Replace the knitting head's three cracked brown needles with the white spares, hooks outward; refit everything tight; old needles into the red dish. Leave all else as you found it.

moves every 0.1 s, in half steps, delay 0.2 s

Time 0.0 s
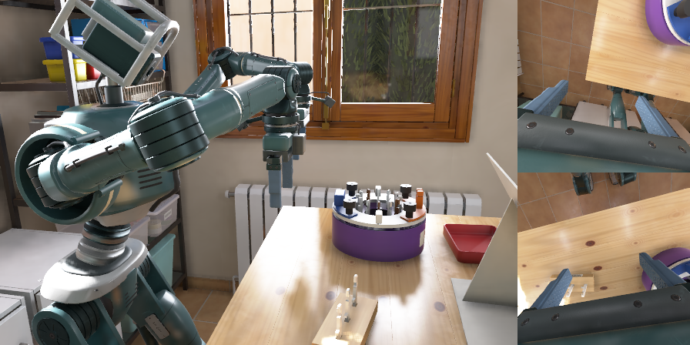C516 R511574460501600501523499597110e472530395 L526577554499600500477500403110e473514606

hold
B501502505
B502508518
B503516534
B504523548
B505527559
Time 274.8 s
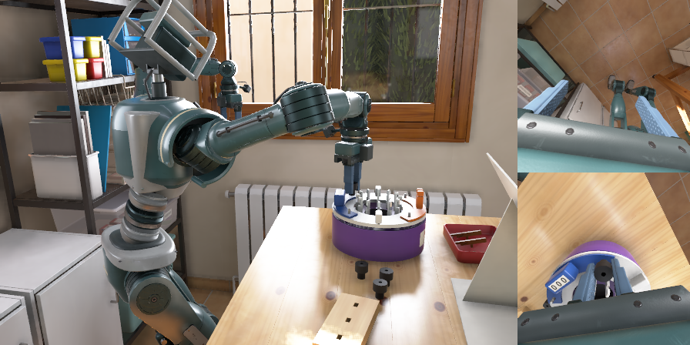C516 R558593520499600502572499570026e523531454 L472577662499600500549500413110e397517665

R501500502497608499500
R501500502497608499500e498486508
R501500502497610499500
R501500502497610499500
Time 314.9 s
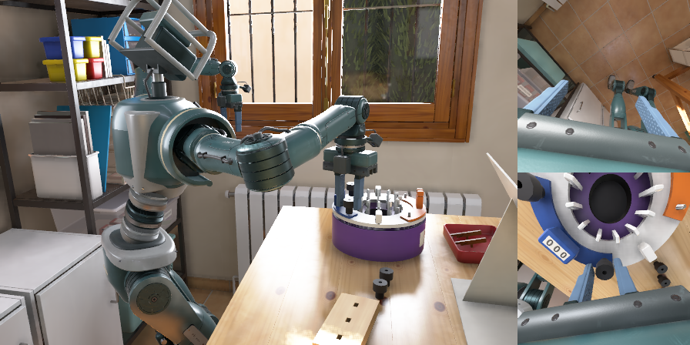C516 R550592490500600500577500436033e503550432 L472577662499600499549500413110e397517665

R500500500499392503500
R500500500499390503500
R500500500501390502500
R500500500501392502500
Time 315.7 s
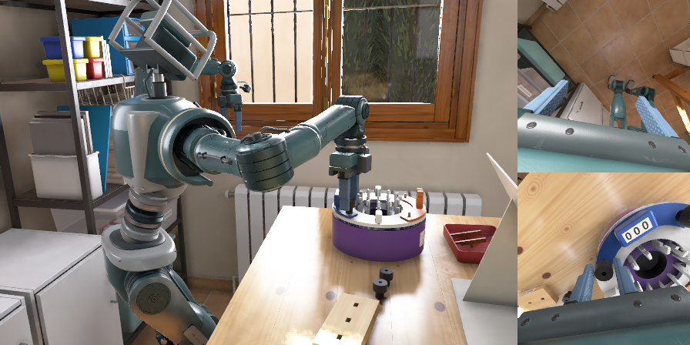C516 R550592490500600500558499582033e503550432 L472577662499600499549500413110e397517665

R499500498501392502500
R499500498499392503500
R500500500499406503488
R501500502500482500500e504512500
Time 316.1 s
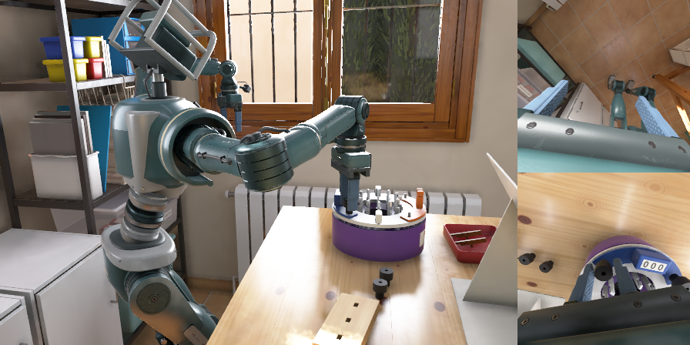C516 R550592490500600500479500598033e502550432 L472577662499600499549500413110e397517665

R500500500499566498500
R498500501501602497500
R498500501501610497500
R500500500499610498493
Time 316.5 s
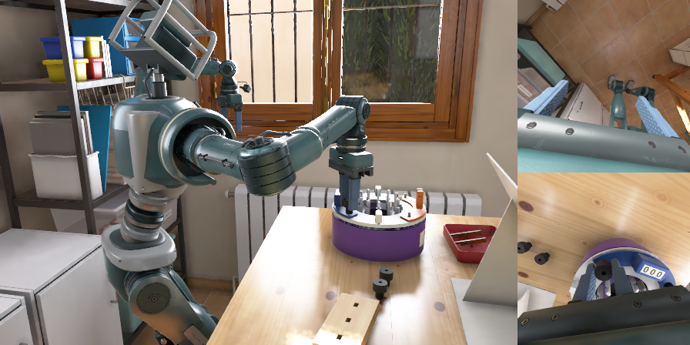C516 R550592490500600500474500597026e503552432 L472577662499600500549500413110e397517665

R500500500499610498500
R500500500498610497504
R500500500498608497500
R500500500498608497500
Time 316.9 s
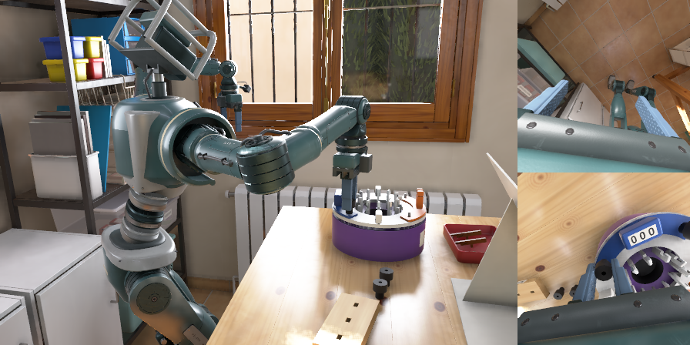C516 R550592490500600501554499584025e503551432 L472577662499600499549500413110e397517665

R499500498497608499500
R499500498499608498500
R499500498499608498500
R497500499497608499500
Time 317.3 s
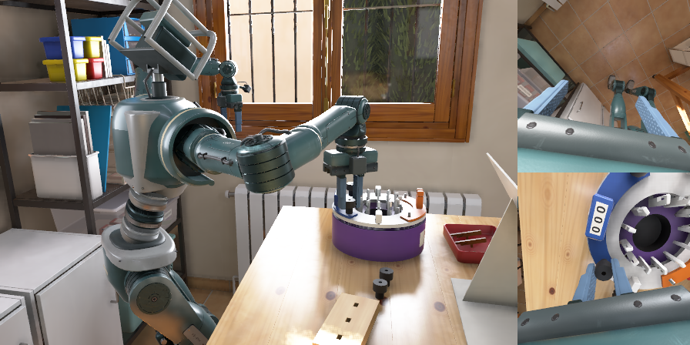C516 R550592490500600501598500518025e503551432 L472577662499600499549500413110e397517665

R497500499496610498500
R497500499498610497500
R497500499498608497500
R497500499498608497500
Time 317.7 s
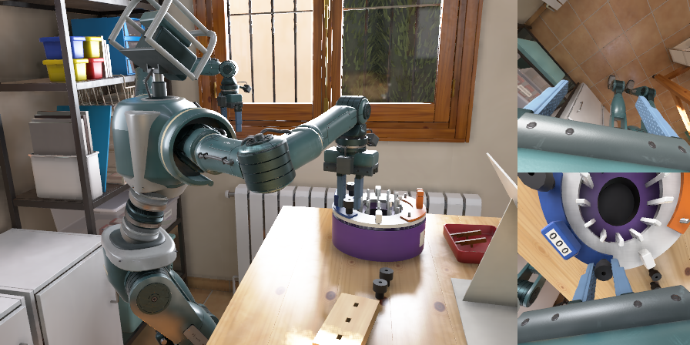C516 R550592490500600500579500439025e503550432 L472577662499600499549500413110e397517665

R497500499498608497500
R496500500498608497500
R496500500496608498500
R496500500497608499500
